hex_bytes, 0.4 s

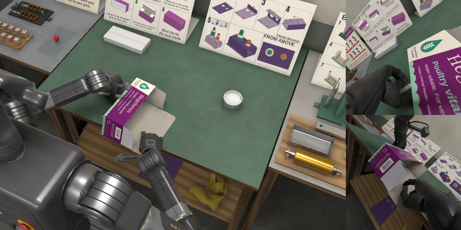R -82 1181 700, -7 98 21, 0 -21 98, 0, tips 32 78 95, 29 110 121, 5 40 64, -10 38 59, -22 37 54. L -212 1161 950, 0 100 0, -20 0 -98, 32, tips 15 -23 125, 23 -70 126, 6 -70 125, -10 -40 66, -22 -39 59. Base. Camera 1976, 1 81 59, 100 -1 0

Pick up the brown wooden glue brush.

800800800800800800FFF80080080080080080080080080080080080080080080080380380480480281DE0C80D75E7EB8008427F18008587F68028007C58137F57CB800800800
